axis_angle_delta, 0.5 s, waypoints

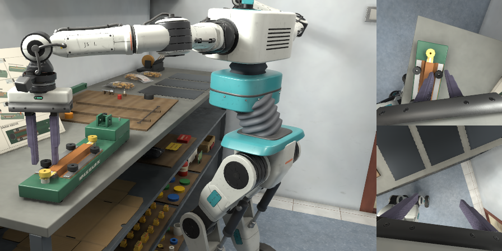R 360 -399 198, 0 0 -100, -13 -99 0, 128. L 107 783 64, 0 0 -100, 69 73 0, 33. Base. Camera -666 1231 428, 59 -75 -30, -77 -63 5

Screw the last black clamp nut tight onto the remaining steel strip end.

right position: 0.1 -0.1 0.0
left position: 0.0 0.0 0.0; rotation: 0.00 0.00 1.00 63.0
base: 0.0 0.0 0.0
